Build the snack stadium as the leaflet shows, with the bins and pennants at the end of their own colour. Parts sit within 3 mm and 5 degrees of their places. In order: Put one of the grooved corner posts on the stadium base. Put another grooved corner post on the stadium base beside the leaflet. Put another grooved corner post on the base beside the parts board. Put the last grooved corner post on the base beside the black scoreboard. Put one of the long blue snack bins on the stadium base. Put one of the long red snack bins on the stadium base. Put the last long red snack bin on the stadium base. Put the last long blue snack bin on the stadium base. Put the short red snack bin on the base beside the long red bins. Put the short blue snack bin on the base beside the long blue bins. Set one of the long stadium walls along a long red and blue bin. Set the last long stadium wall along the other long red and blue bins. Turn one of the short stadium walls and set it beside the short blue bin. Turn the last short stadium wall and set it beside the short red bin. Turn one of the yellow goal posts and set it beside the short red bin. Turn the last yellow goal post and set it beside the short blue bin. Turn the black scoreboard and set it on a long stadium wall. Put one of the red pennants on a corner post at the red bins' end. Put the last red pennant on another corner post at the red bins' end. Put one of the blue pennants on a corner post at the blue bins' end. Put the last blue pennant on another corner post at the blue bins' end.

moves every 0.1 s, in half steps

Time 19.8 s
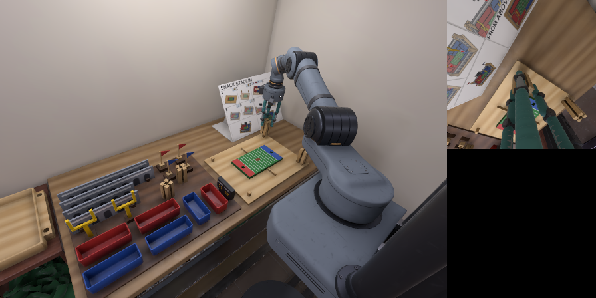C539 R569652499500600500590500543042e572561443

R500510503
R499512502
R500510500
R500510500
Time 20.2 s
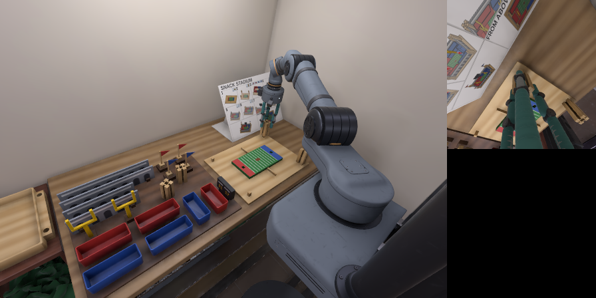C539 R569654499501600500590499544042e572563443

R501510498
R501512498
R501512498
R501512498
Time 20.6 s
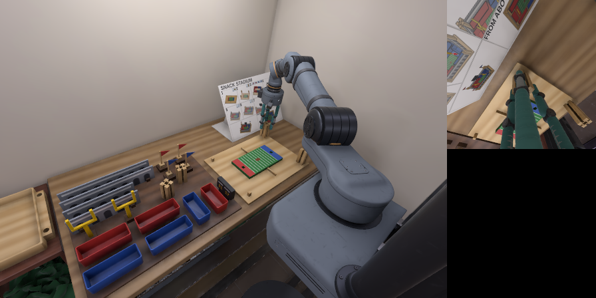C539 R569657499501600500590499544042e572564444

R501510498
R501510498
hold
hold
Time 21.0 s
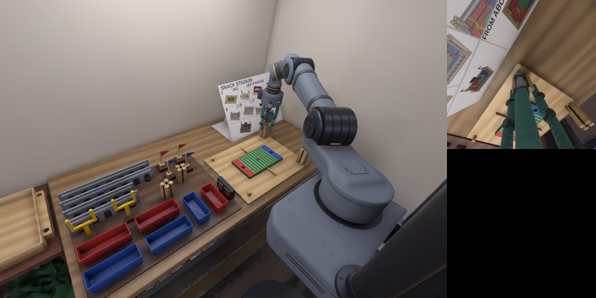C539 R569659499501600500590499544042e572566444

R501502498500500500515
hold
hold
hold
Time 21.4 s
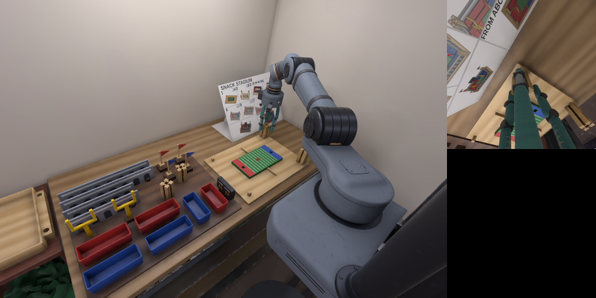C539 R569659499501600500590499543056e572565444

hold
hold
R499474502
R494448498
